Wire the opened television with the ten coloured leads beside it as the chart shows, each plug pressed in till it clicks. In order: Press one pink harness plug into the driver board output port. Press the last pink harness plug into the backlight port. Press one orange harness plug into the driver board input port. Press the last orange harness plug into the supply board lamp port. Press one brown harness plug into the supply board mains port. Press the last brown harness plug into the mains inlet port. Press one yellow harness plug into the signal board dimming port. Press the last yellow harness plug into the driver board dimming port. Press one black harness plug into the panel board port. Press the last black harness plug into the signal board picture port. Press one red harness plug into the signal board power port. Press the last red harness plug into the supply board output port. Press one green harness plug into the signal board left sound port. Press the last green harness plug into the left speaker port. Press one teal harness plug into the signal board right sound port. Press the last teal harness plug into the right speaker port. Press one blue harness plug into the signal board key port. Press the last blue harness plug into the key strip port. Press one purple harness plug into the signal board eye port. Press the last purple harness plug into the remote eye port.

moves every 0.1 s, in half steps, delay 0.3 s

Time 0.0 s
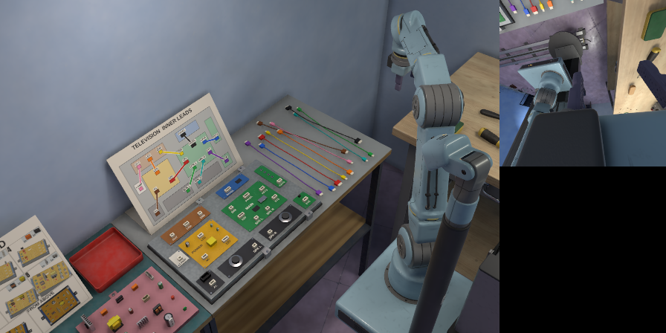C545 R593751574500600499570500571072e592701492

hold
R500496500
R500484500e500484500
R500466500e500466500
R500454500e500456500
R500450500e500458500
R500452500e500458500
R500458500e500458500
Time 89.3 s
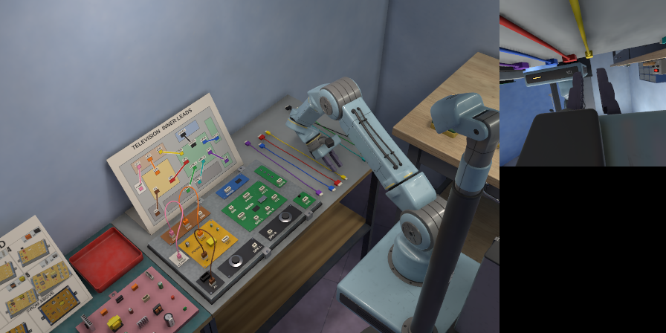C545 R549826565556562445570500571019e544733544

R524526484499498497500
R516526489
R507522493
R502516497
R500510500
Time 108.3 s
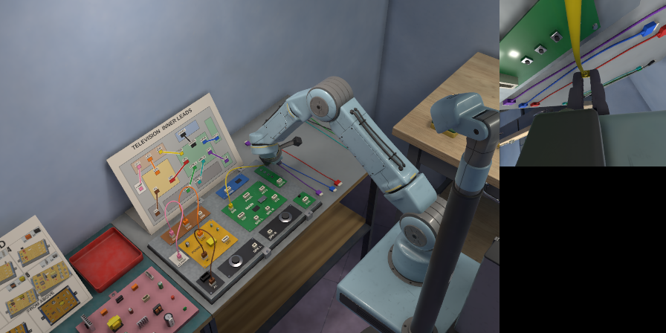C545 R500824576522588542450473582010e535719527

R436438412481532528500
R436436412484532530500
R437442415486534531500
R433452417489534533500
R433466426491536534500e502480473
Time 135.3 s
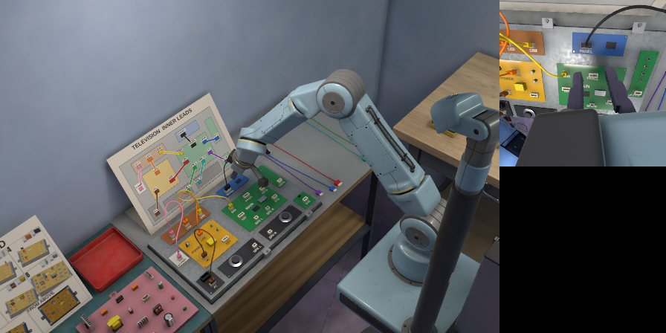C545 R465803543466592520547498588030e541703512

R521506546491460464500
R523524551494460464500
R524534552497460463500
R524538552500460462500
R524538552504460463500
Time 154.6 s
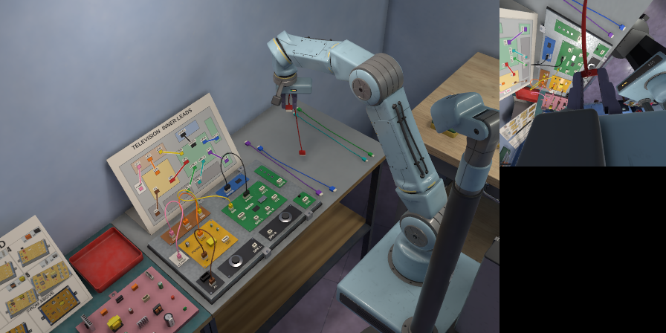C545 R506756566500600500599500485020e557689504

R463560510500526500500
R471572494500498500500
R473578472501466503500
R472574450502442501500
R470568430500430500500
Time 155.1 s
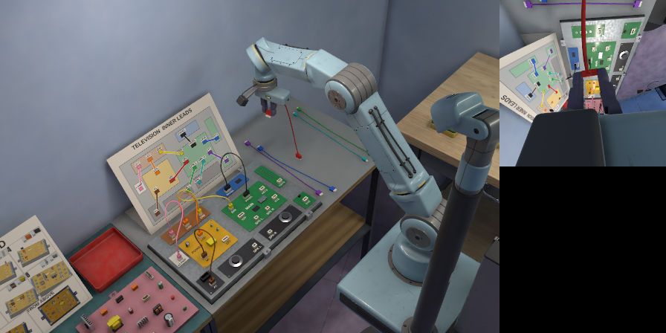C545 R492765570501600500582499443020e544698509

R467564419500428500500
R467562416504428500500
R464562413511426502500e489498479
R465564411520426505500
R469562416530430509500
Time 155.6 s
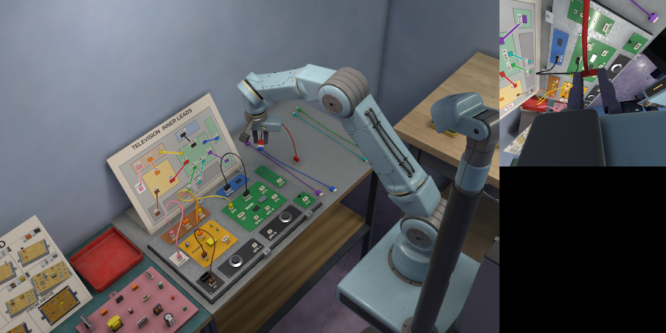C545 R484785556500600500599500490020e540700507

R472556422535440516500e486488449
R475552429534450521500
R480544441529464522500
R483536455524478519500
R487530468520488517500
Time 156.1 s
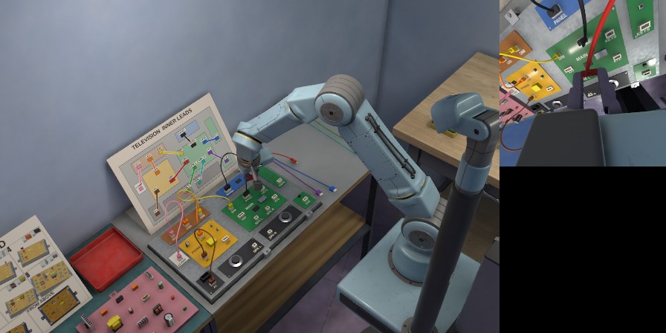C545 R475802533489598518585500553020e537698498

R486528473516492517500
R486532473516492517500
R484538481517496518500
R483536490517500518500
R486524501513500513500
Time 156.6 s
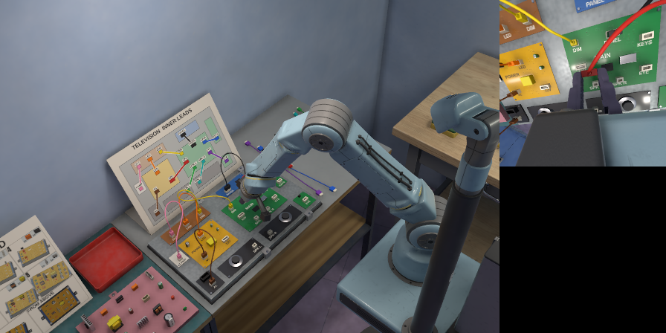C545 R471812521467588533571500570020e527700476

R491514506
R497508505
hold
hold
hold
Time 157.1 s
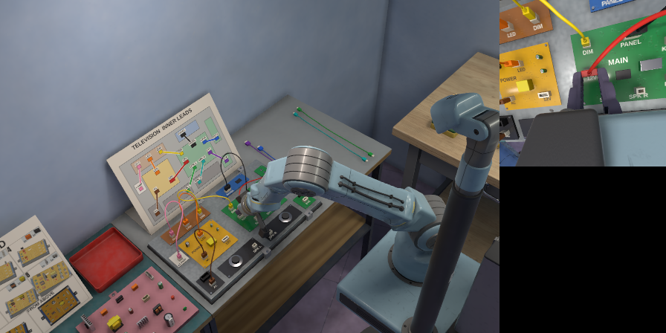C545 R467819519456579542569500572020e515713456

R501502498503502499500
R501504498504502498500
R500508496
R500508500
R500508500
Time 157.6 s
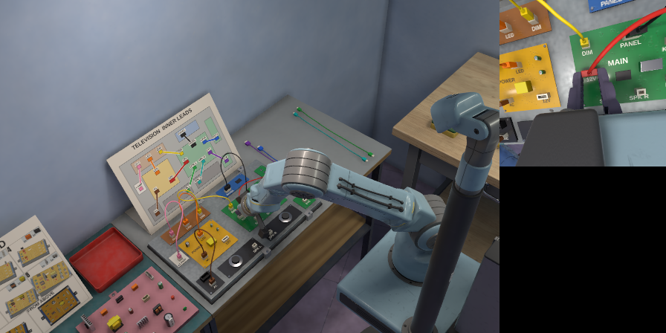C545 R467820519457579543570499572020e514714455

R500510500
R500512500
R500510500
R500510500
hold
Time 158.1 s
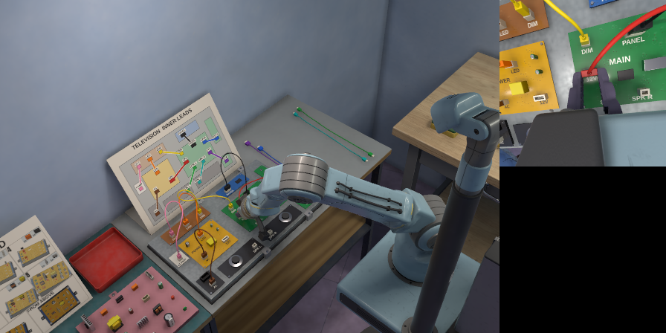C545 R467822519457579544570498571020e513716454

hold
hold
R498512499
R498516499
R498518499
hold
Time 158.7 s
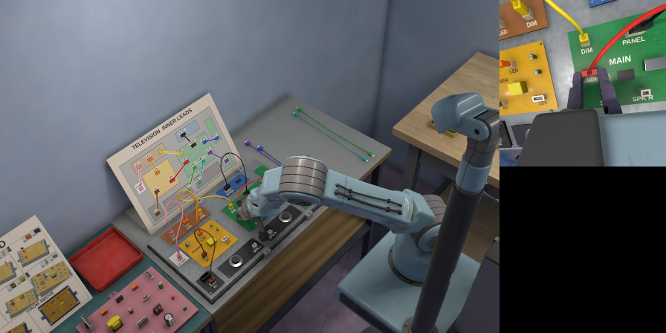C545 R467823519457578544570498571020e512717453

R498516499
hold
R500508500
R500504500
hold
hold
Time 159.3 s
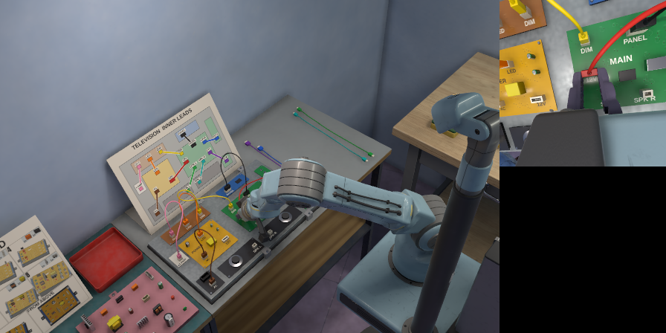C545 R467824519457578545570498571020e512718453

R500500500500500500500
hold
hold
hold
R500500500500500500510
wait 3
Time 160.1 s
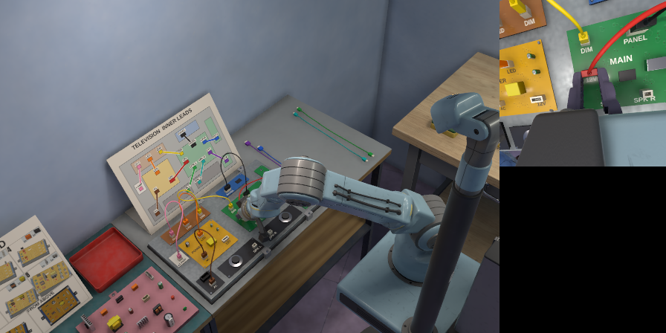C545 R467824519457579544570498571020e512718453

R501498498
R503496495498500499500
R510484487497496498500
R520464475494490494500
R529450471492486490500
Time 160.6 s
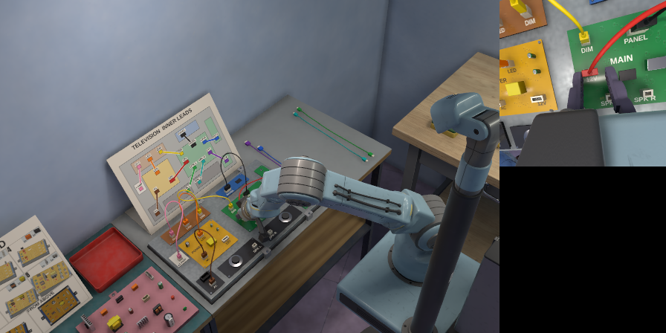C545 R467824519457579544570498571030e512717453

R530452481489480487500
R530460493487478483500
R526470504489478484500
R518484513491482488500
R510498518493484489500
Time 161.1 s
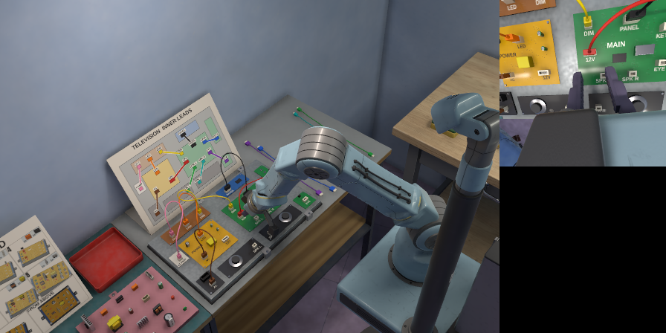C545 R473814513459585533560498580030e523703461

R510500522493484489500
R511498521493486489500
R511498523493486489500
R512502526494482487500e536510587
R517504534493478484500e532516585
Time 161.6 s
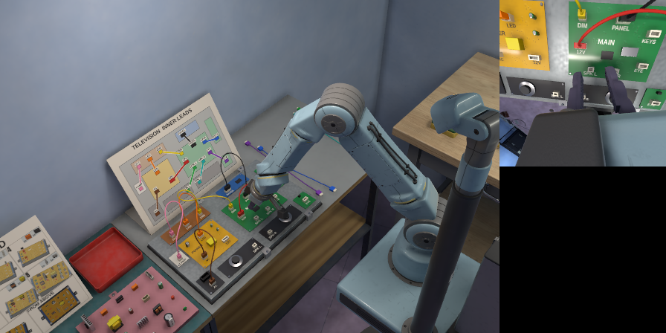C545 R478811517466592520547498588030e535695487

R518506536493476481500e532522583
R519506542492474479500e530528582
R523508554491468473500
R529510564494462468500
R534514575496458465500
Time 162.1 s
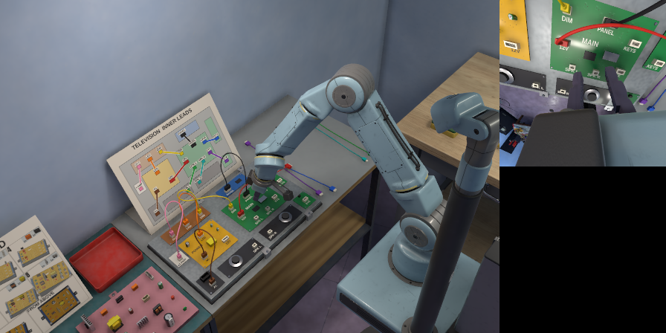C545 R482811526477597509529498596030e545698510

R535516577498456461500
R534520582501456461500
R534520582504456463500
R534518582508456463500
R534516579512458465500
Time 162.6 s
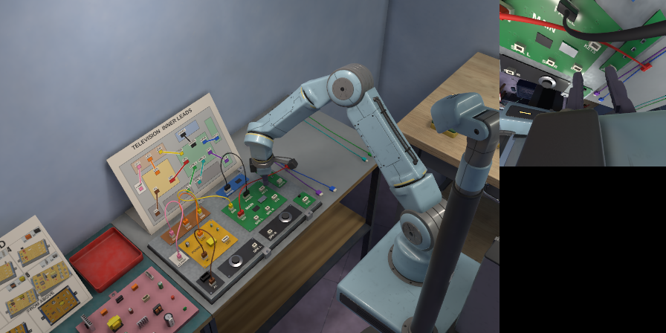C545 R490814545508600501492500600030e547710528

R527514571513464471500
R521512557512470477500
R514508539509478485500
R507504523506488490500
R503500511505494496500
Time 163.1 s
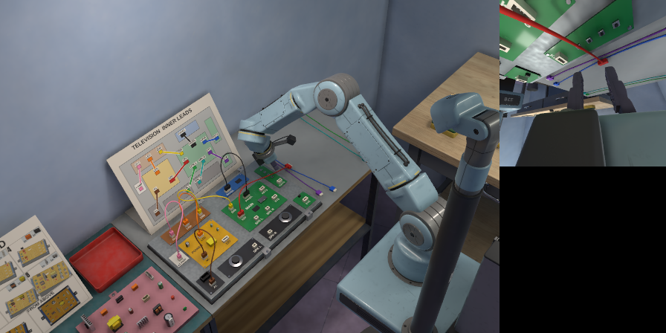C545 R499819565535592517457500590030e540720531

hold
hold
R500500500500500500500
R502502501
R509506505501494498500
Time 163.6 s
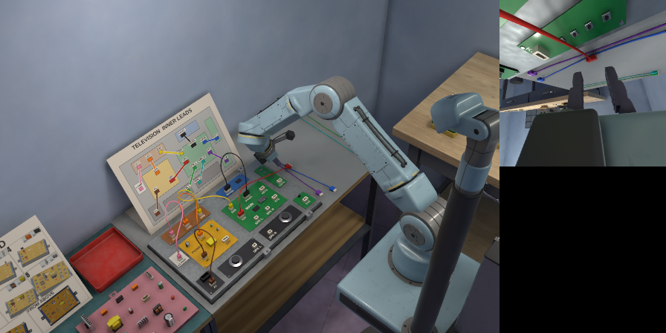C545 R500820570539589523449500586030e537722531

R519512511503486495500
R534520521506476490500
R546530528508468486500
R541538525507470488500
R531540519507480493500e500516512
R517536510505490496500
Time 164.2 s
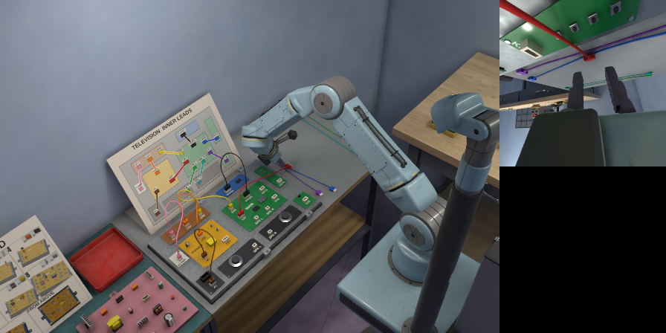C545 R505822572540587529441500580030e537722531

R509528505
R502518501
R500510500500500500470
R500504500
hold
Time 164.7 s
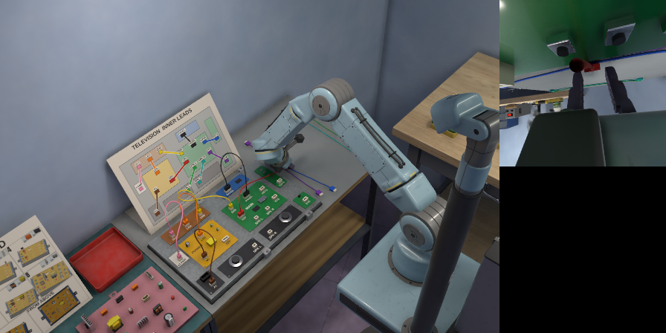C545 R512832577540582540428501570030e537725533

hold
hold
hold
hold
hold
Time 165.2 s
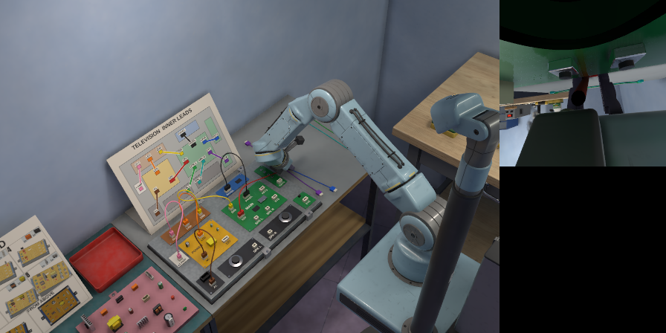C545 R512833577540582540428501570020e536726534

R498490496
R493478489499502502500
R487458471495508504500
R481440454490516508500
R477424434485528517500
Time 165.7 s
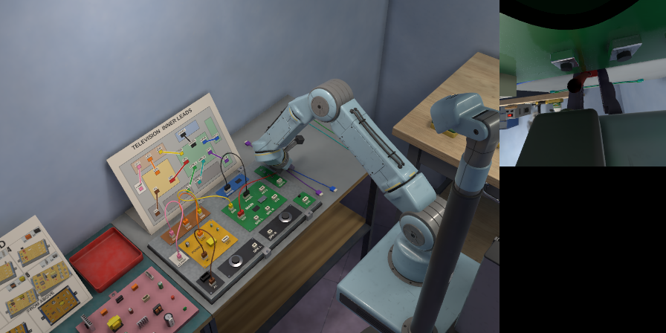C545 R512832576540583540429501570020e536726533

R472418420483538525500
R467416412481542528500
R465416408481544531500
R459426409483546532500e545448476
R455440412486544534500e538458476
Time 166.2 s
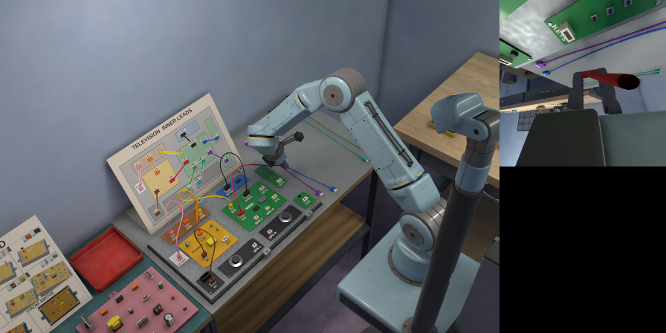C545 R505813560534592522447500585020e543713528

R445458413489544533500e527464472
R439472411493546535500e514472469
R430486411496546537500
R428494411499546537500
R429500417502544534500
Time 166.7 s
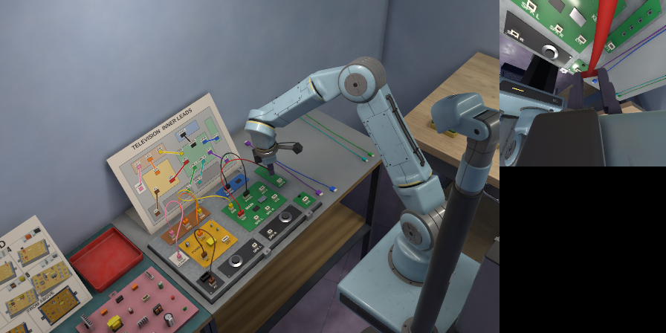C545 R493797536508600501485500599020e553700520

R431504421505544534500
R445510436506536529500
R457516451507530523500
R464518459506528520500
R468518464507524519500e463500430
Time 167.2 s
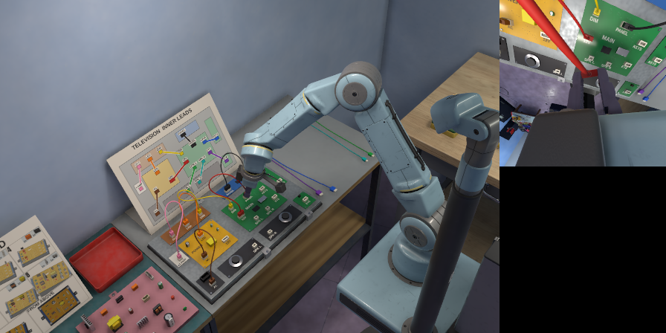C545 R474797513477597507526500596020e549694506

R477520472508520514500e463504433
R482524480505516510500e461508429
R484522481505516510500e462510420
R484522481505516510500
R484524481505516510500
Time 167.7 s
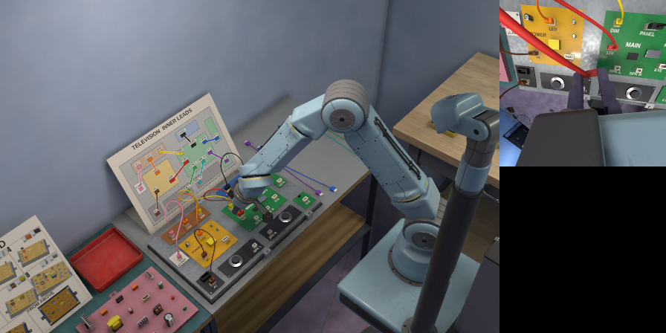C545 R466802504464591519547500588020e538694487

R481526481508516510500
R481530481508516510500
R483530482508516510500
R482530487508516510500
R478536489508516510500
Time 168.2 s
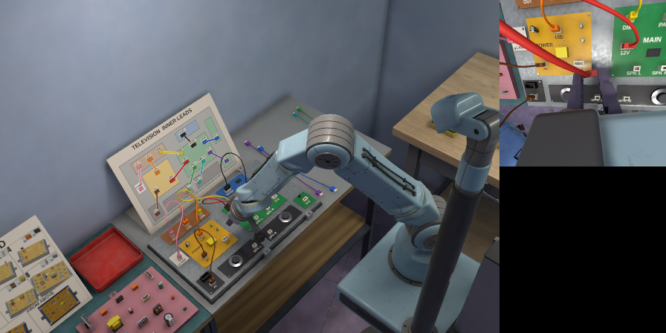C545 R461809499459586530559500581020e528699464

R477542495509514508500
R483534501
R491522504
R497512505
R499504502
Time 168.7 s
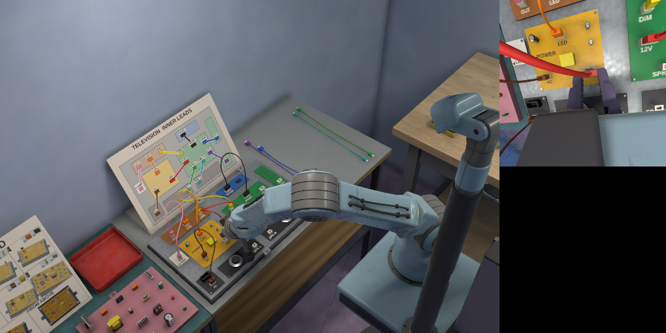C545 R456818496457580542569500572020e518714439

hold
hold
R501502498
R501506498
R500506500501502498500
R500506500
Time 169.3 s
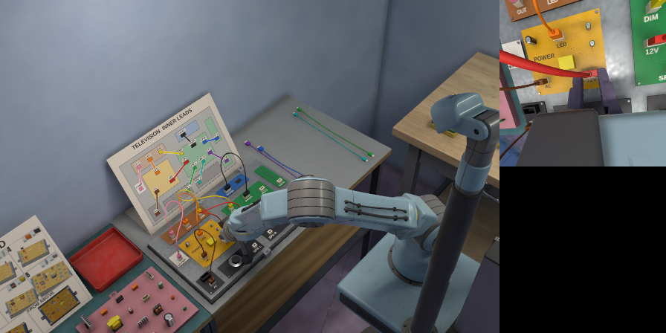C545 R455820497457580542569500572020e516718438

R500508500500500500500
R500512500
R500512500
R500512500
hold
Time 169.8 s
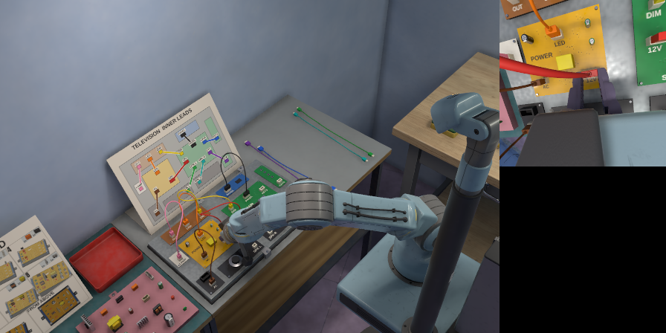C545 R455822497457580543570499572020e515719437

hold
R499508502
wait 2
R499512502
R499516502
R499518502
R499518502
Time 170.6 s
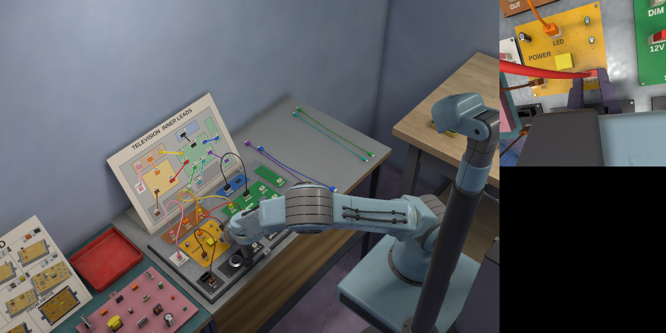C545 R455823497457580543570499572020e514721436

R499516502
hold
R499508502
R499506502
R499504502
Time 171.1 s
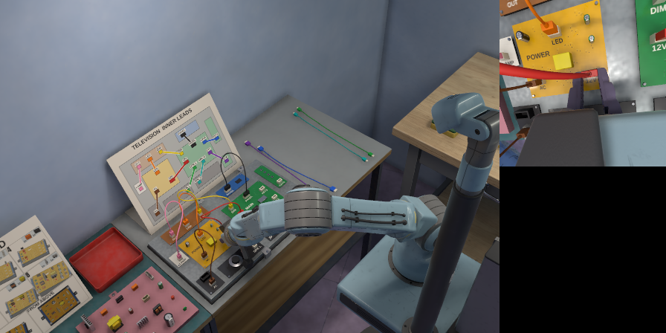C545 R455824497457579543570499572020e514722435

hold
hold
R500500500500500500500
hold
hold
hold
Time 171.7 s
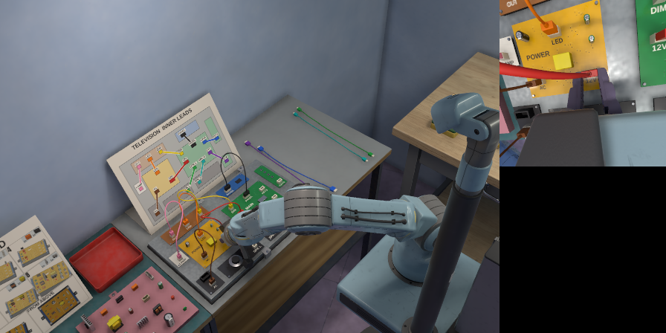C545 R455824497457580543570499572020e514722436

R500500500500500500510
hold
hold
hold
hold
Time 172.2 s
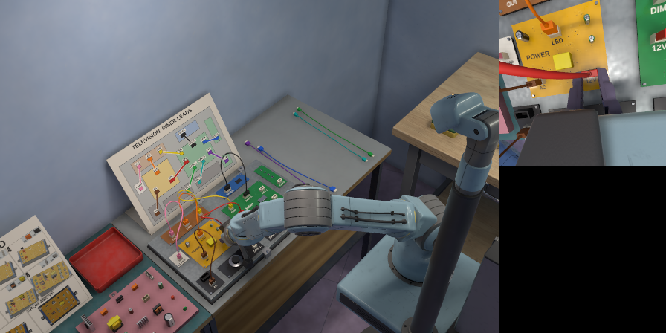C545 R455824497457580543570499572023e514722436

R502498497
R509486489497500498500
R518466478493500493500
R532452475488502488500
R546446481484502483500
R557452499481500481500
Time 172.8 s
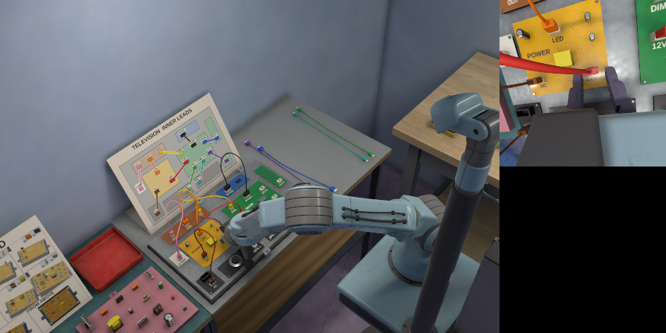C545 R456823495458580542570499572030e515720436

R565466528479500480500e551434627
R570484547479500480489e543458618
R573496561479500480500e538474610
R577502570480500479500e536482606
R584506577479502478500e536490599
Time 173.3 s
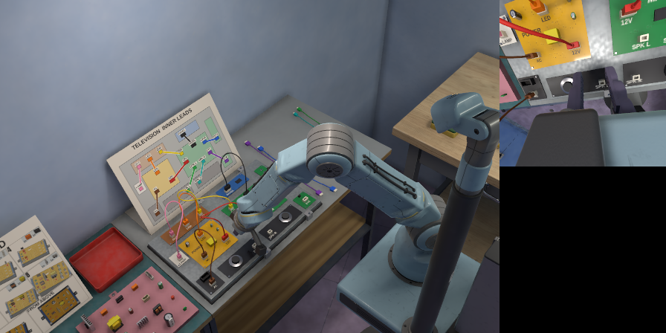C545 R469811494471591530571499571030e528698461

R587506581477502477500e533496588
R588506579476502478500e533500584
R588504582474500477500e536504587
R588506582475500475500e535512585
R588508582477500477500e529516579
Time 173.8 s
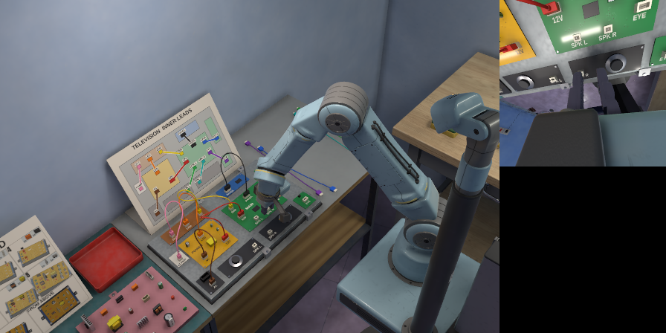C545 R491811513490599512572499570019e538694488

R588512579478502479500
R585514580478502479500
R587518581479502478500
R587520581479500478500
R588520579478500479500
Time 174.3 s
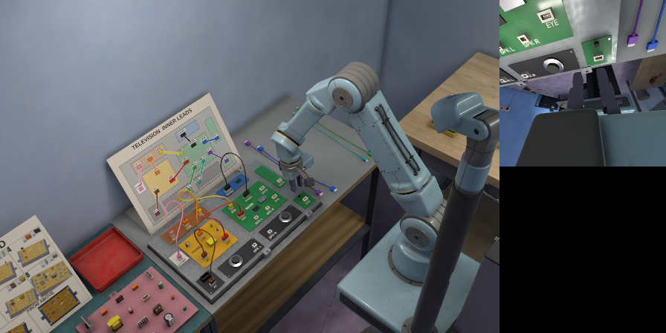C545 R515813535511599489572500569019e547697510

R588520579478502479500
R586520578479502480500
R585522580479500480500
R587522581478500479500
R585520580478500479500
